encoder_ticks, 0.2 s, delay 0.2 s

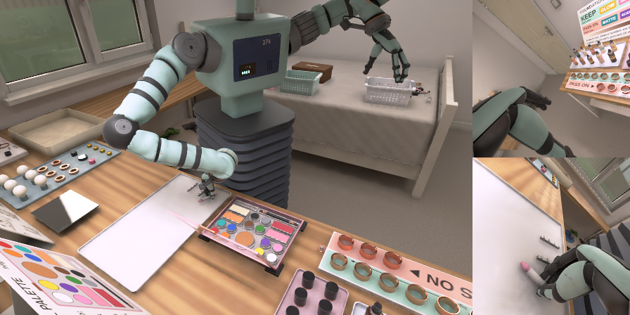R joints 34 62 -80 119 -130 95 34, 159 -258 17, 1 0 -100, -100 -1 -1, 6, tips 13 27 106, 20 46 106, 5 46 105. L joints 113 79 -88 131 -127 86 -124, 419 177 410, 0 0 -100, -100 0 0, 81, tips 13 10 103, 18 -89 104, 3 -90 105. Torso joints 324. Base. Camera 863 -554 642, -73 43 -53, 53 85 -4
2430,2755,1142,3406,567,3131,2430,6,13,27,106,20,46,106,5,46,105,3330,2946,1042,3544,605,3024,635,81,13,10,103,18,-89,104,3,-90,105,324,0,0,2048

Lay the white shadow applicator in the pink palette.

2430,2760,1153,3411,582,3135,2438,0,14,42,102,19,40,105,5,40,104,3330,2946,1042,3544,605,3024,635,81,13,10,103,18,-89,104,3,-90,105,324,0,0,2048
